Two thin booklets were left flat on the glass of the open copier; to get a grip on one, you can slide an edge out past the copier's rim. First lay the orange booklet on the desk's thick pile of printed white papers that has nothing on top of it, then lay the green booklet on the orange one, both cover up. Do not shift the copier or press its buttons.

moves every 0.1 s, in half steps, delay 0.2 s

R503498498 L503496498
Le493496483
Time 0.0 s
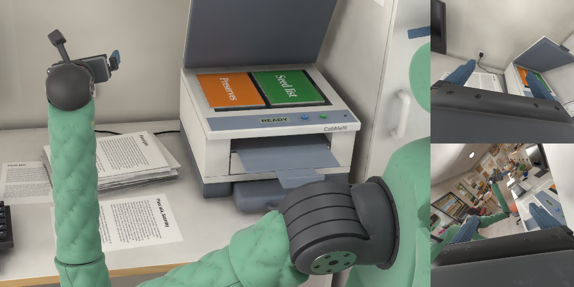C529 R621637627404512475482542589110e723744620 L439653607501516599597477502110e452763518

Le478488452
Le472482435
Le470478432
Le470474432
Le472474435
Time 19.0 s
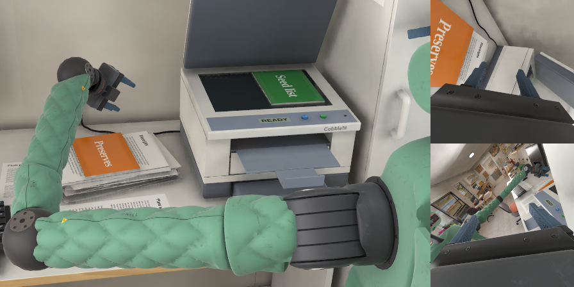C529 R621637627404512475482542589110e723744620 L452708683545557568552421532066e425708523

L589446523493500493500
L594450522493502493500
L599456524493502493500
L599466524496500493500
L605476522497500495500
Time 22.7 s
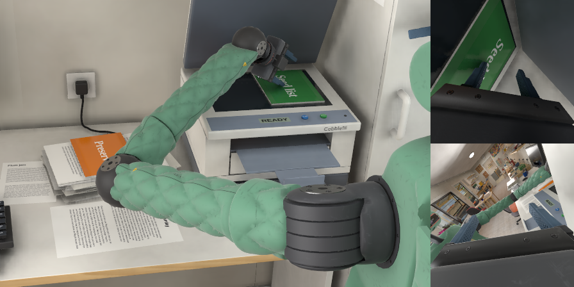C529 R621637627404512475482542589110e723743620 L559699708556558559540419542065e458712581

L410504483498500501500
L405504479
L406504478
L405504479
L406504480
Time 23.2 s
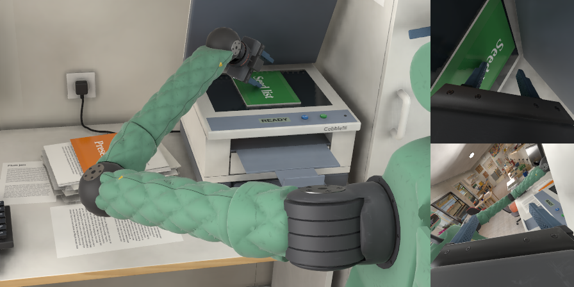C529 R621638627404512475482542589110e723743620 L541699704556559559540419542064e449712571

L403504480
L406504480
L409504481
L416504481
L435504485
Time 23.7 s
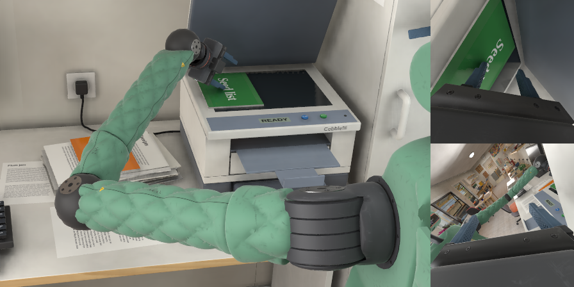C529 R621637627404512475482542589110e723743620 L516699699556559559540419543064e440711558

L457504490
L480504494
L493504497
hold
hold
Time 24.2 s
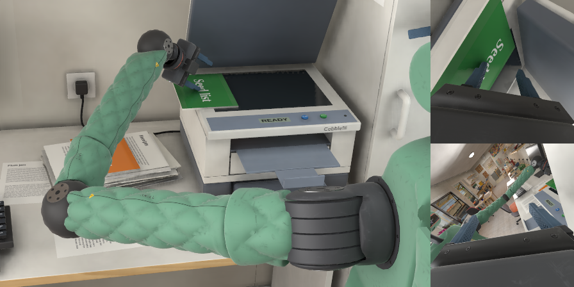C529 R621637627404512475482542589110e723743620 L501699696556559559540419543064e436711550

L496490498
L488478496
L468474492507500496500
L445480486517502489500
L420486480525502484500
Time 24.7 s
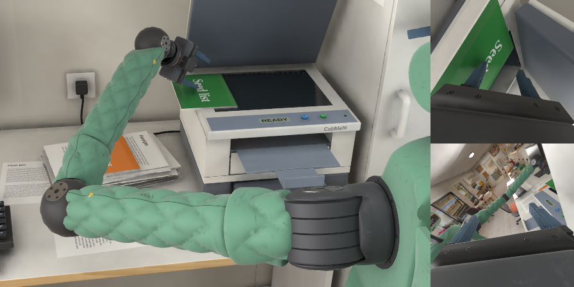C529 R621638628404512475482543589110e723744620 L499697696556558559540419542066e435710550

L414492478530502480500
L436514482530502480500
L465536487530502480500
L497542495527502482500
L518534498522502486500
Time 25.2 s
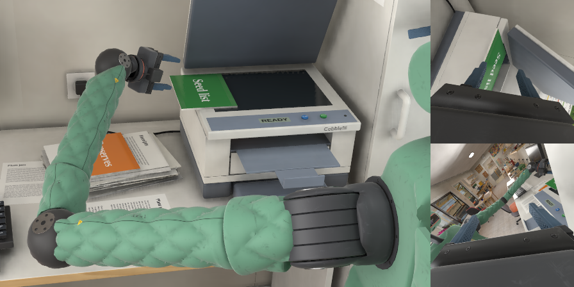C529 R621637627404512475482542589110e724743620 L480697691565533569527406520066e432718536

L532516501515500490500
R505498497 L540504503510500493500
L545496504507502496500
R503498498 L540494503507500496500
L524496501
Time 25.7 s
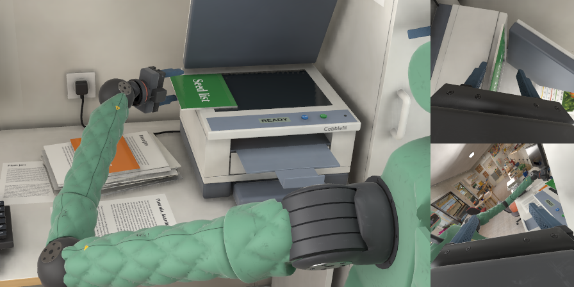C529 R621637627404512475482542589110e723743620 L486704692568515572517402505066e436732532

hold
hold
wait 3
L504496499
L507496500
hold
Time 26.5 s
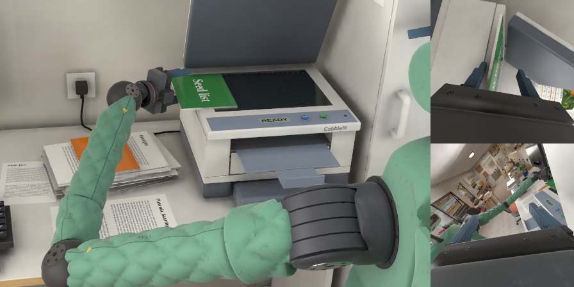C529 R621638627404512475482542589110e723743620 L490704692568512572515401503066e438734533

hold
L503496498500500500460
L503496498500500500460
L503496498500500500460
L503496498500500500460
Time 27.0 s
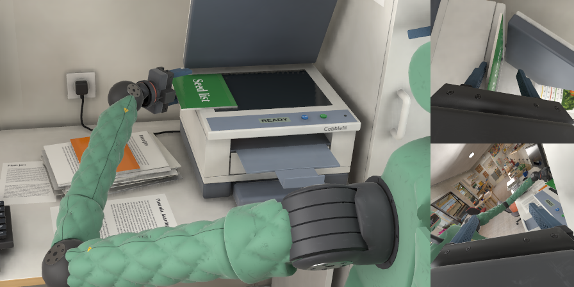C529 R621638627404512475482542589110e723743620 L490703693568512572515401503062e438735533

L502496499500500500471
hold
hold
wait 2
L492480495499500503500
L473456491498498504500
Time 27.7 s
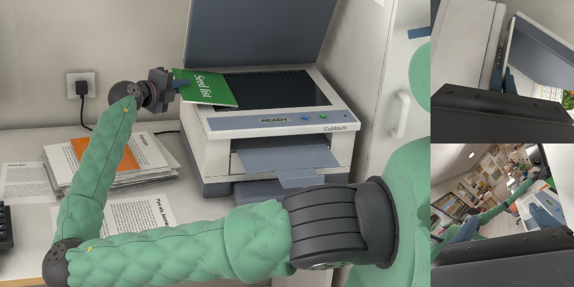C529 R621638627404512475482542589110e723743620 L490703693568512572515401503004e438734533

L445452486499496506500
L419466479498494508500
L403484475498494508500
L398496476498494508500
L403516475498494508500
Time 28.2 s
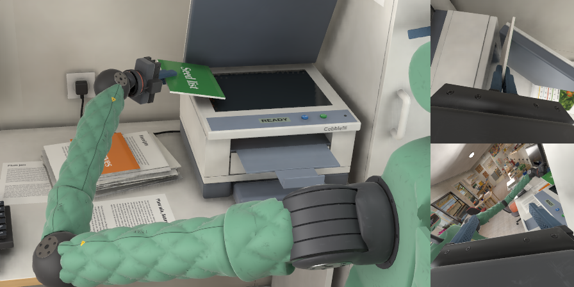C529 R621638627404512475482542589110e723743620 L479696690565517574519402505004e433727530

L407532475498494508500
L414548478498494508500
L419562479498494508500
L426570479498494508500
L429572479497492509500
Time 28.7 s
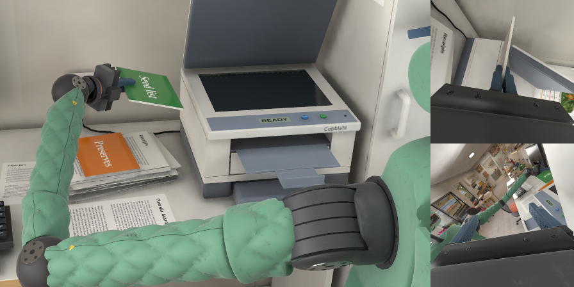C529 R621637627404512475482542589110e724744620 L452703684560523577526404508004e429724520

L429572479495492508500
L432568480497494507500
L443560482499496506500
L461542487499496506500
L478522493
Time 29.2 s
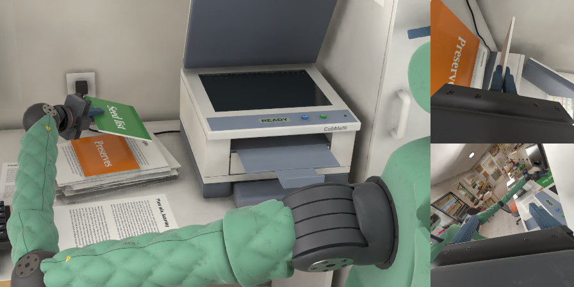C529 R621637627404512475482542589110e724744620 L432723679553529580533406512004e429726512

hold
hold
hold
hold
L501516497
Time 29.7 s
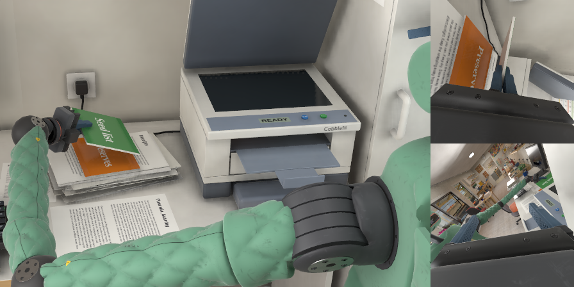C529 R621638627404512475482542589110e724744620 L425730677551531580535407513004e429727511

L501534497
L503534498
L503522498
L501516497
L501514497
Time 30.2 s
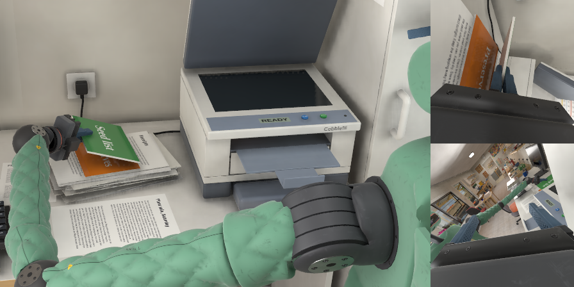C529 R621638627404512475482542589110e724744620 L425736677551531580535407513004e430730511

L502508499
hold
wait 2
L502494496501500502540
L502494496501500502540
L502496499500500500540
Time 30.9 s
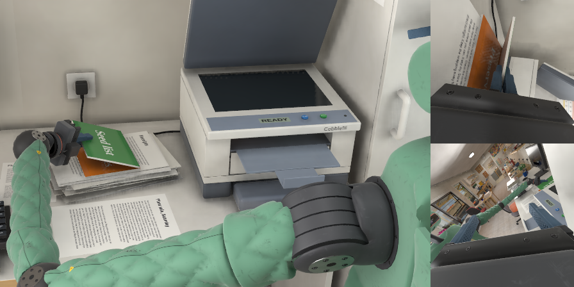C529 R621638627404512475482542589110e724744620 L425740677551531580535407513004e431732511

L502496499500500500540
L502496499500500500533
hold
hold
hold
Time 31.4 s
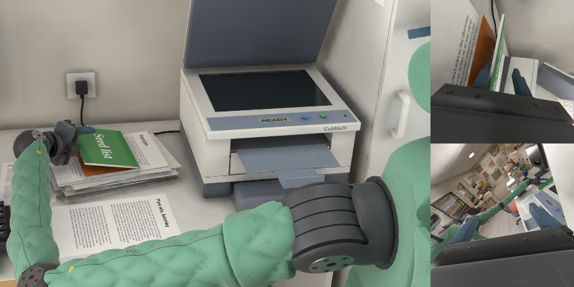C529 R621638627404512475482542589110e724744620 L425740677551531580535407513055e431732511

L502496496499500506500
L502498496494500513500
L501498497491500523500
L501498497491500530500
L498498497489500531500
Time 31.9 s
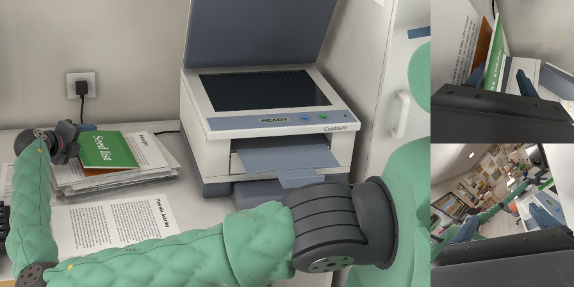C529 R621638627404512475482542589110e724744620 L425740677550534580539409515065e430730510

L492500495488500529500
L482500490491500523500
L467498483
L460486476
L466470470
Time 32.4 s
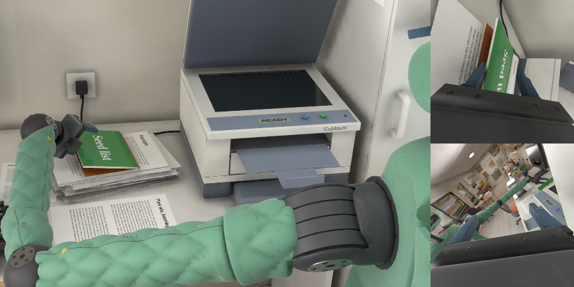C529 R621638627404512475482542589110e724744620 L423741676539553576561424522065e426720510

L476446460
L487426451
L493412445
L493408445
L495422453
